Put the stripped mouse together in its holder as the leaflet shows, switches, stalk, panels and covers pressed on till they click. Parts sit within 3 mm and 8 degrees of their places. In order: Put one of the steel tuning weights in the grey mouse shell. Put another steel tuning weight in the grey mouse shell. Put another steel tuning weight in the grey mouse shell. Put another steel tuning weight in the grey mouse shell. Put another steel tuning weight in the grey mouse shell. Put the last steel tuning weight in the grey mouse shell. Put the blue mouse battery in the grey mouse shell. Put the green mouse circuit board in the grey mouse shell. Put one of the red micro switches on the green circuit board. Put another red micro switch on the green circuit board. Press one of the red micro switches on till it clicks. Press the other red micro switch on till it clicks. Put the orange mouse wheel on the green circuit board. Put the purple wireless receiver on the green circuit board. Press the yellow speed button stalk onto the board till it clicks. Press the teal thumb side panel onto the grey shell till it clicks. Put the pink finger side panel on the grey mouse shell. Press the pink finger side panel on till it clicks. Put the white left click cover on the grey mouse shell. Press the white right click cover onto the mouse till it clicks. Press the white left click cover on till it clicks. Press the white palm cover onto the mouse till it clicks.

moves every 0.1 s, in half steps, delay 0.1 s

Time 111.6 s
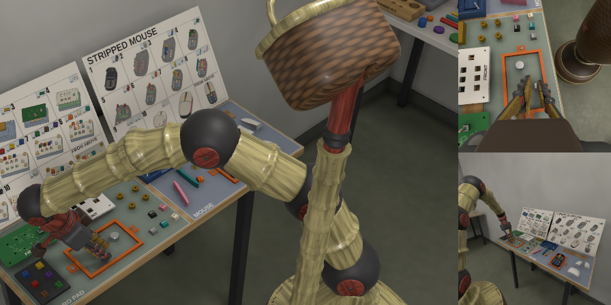C542 R442823522537588530563500422011e504704491

R504496499
hold
hold
hold
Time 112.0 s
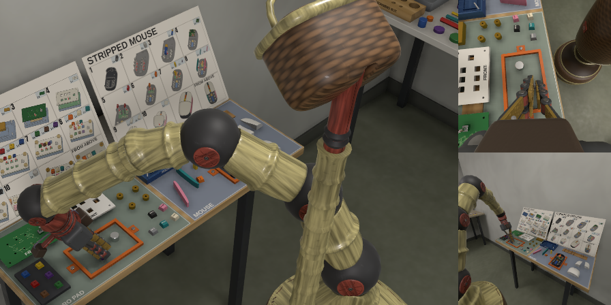C542 R442823522537588530563500422004e504704491

hold
hold
R502480500500502500500
R505462505500504500500
R520444523500512500500
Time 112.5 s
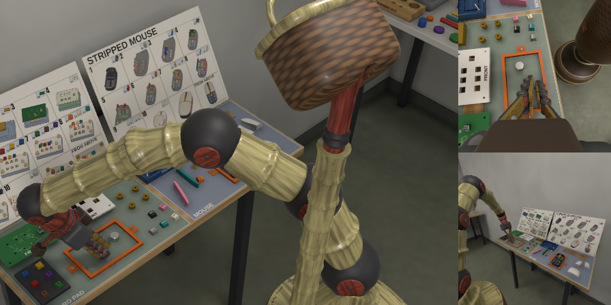C542 R442820522537588530562500422003e505703491

R540442543500520500500
R557452568500528500500
R568468584500532500500
R574484592500536498500
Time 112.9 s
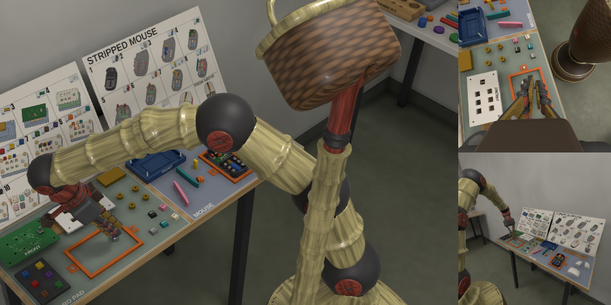C542 R452811534541588522548500412003e513698498

R576492592500538498500
R575496590500540498500
R571496587502540500500
R568496584502540500500
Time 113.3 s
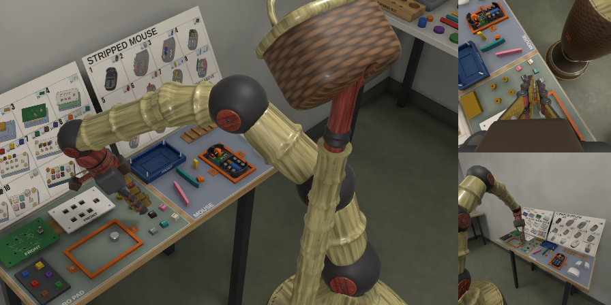C542 R466810553546588510522499402003e518696509

R566496582502542498500
R566496582500542498500
R565496579500540498500
R565498579500540500500
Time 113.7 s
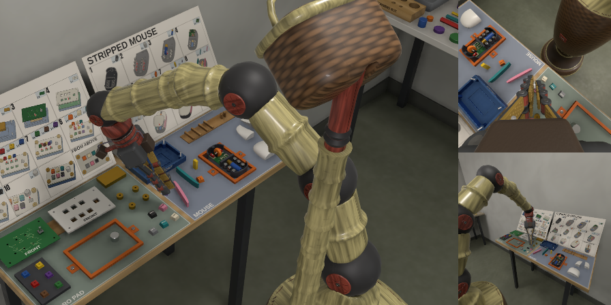C542 R479810569548588496493499400003e523698521

R567498580502540500500
R568496582502540500500
R568496584502540498500
R569496589500540498500
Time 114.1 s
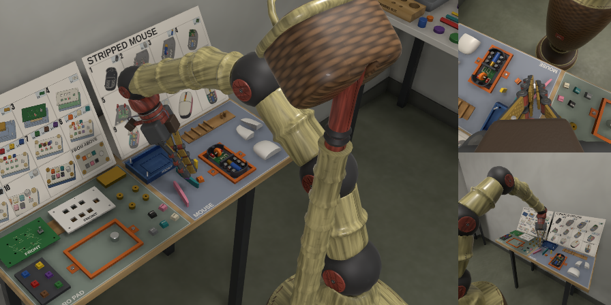C542 R493810586544588483465500406003e528700533

R571498589500540498500
R574498592502538500500
R574498592502536500500
R569502587502530500500
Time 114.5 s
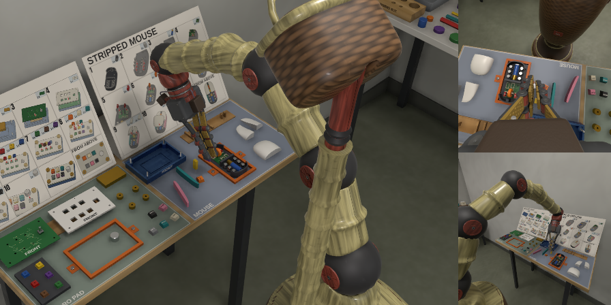C542 R507810605538588471441499420003e535705546

R561508577500524498500
R542524552500516498500
R525538528500510498500
R509538508502504500500
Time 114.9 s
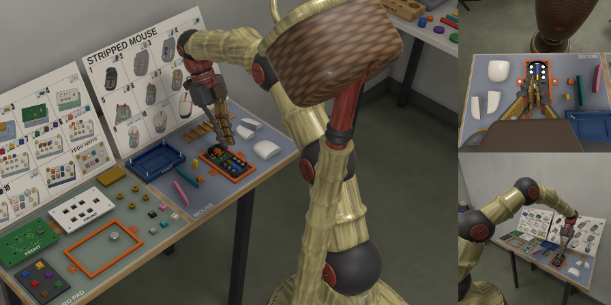C542 R516815616534587466430499428003e539711556

R504526501502502500500
R500510498
hold
R500498498
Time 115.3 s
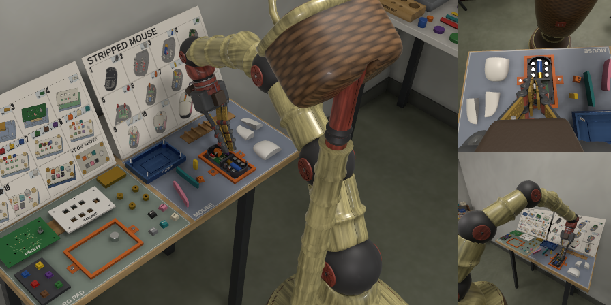C542 R516819617534588466429500429003e539712557

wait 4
R498498498
hold
hold
R502496498
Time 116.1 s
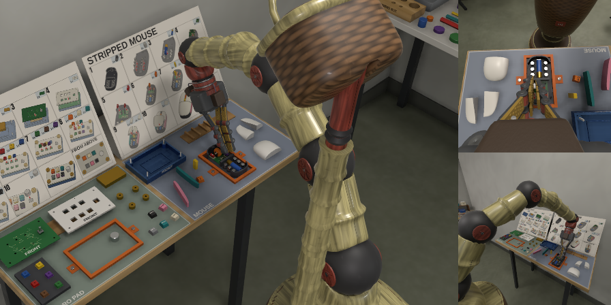C542 R516819617534588466430500429003e538713557

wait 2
R504498499502500500500
R506500499502500502500
R506500499503500503500
R506500499
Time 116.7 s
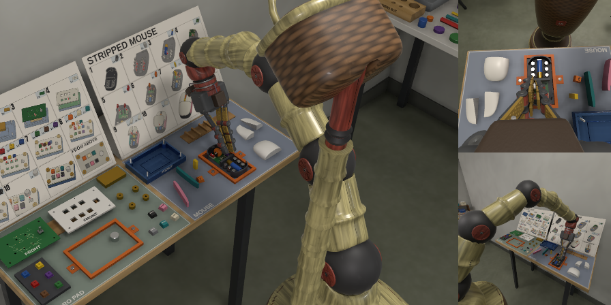C542 R517820617533588467430500429003e539712556

hold
hold
hold
R502500498502502502500
R502502498501504504500
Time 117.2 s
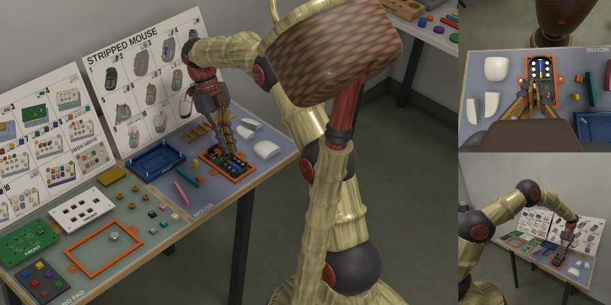C542 R517820617532589468429500429003e539711556

R502502498503506507500
R502502498503506505500
R502500498502504502500
hold
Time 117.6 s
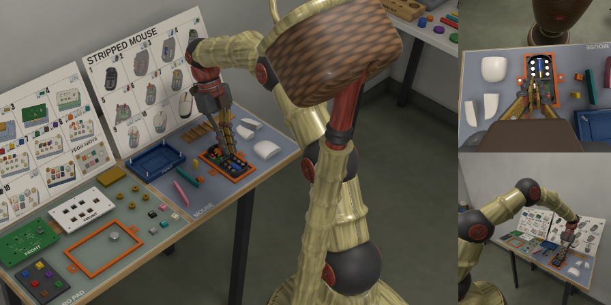C542 R517821617529590468427499432003e541710556

hold
hold
hold
R502496498500500500510
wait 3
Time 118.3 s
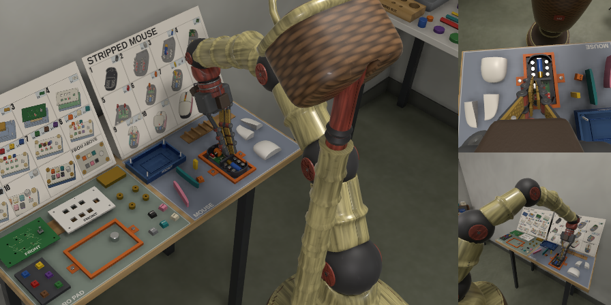C542 R517821617529590468427499432004e541711556

R500498498500500502505
R500498498500500502495
hold
hold
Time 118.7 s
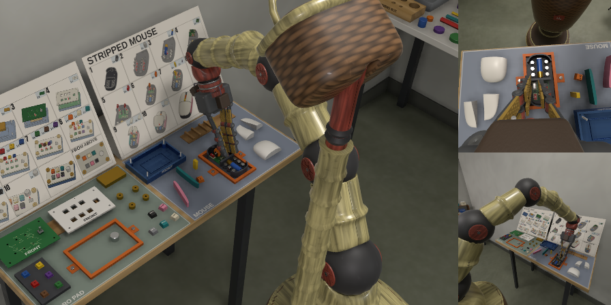C542 R517821617528590467427498432016e541711556

hold
R502480498
R502464498502496500511
R498452498503478503500
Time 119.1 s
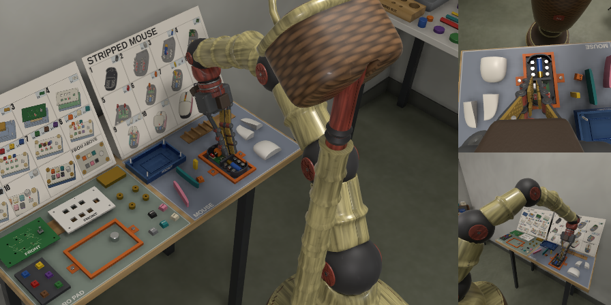C542 R517819617528590467427498432007e542709555

R493456492505454505500
R488466491505434507500
R482478488506424510500
R482488488504420509500
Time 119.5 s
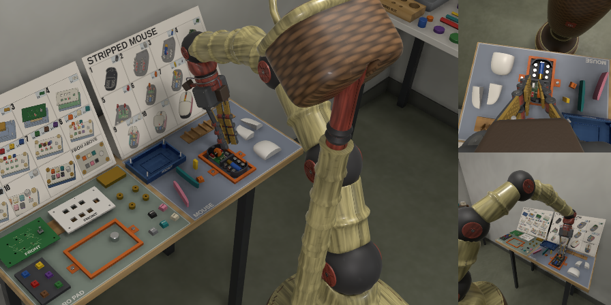C542 R515812616533592481454498411018e541702546

R483490486504418511500
R483492486501418513500
R482494488499420512500
R482496488497420512500
